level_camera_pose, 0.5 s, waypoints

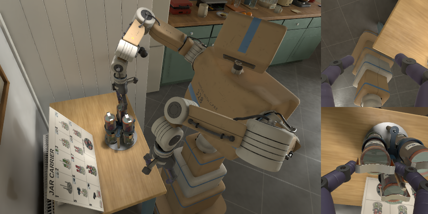R -123 738 757, 1 100 0, 47 0 -89, 52, tips 0 -34 145, 0 35 146. L 63 669 349, 0 100 0, -80 0 60, 63, tips 0 40 146, 0 -40 147. Base. Camera 955, 7 70 71, 99 -10 0
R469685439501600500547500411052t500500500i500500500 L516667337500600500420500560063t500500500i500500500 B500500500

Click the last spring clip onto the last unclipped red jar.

R469692439501600500547500412038t500533488i500452479
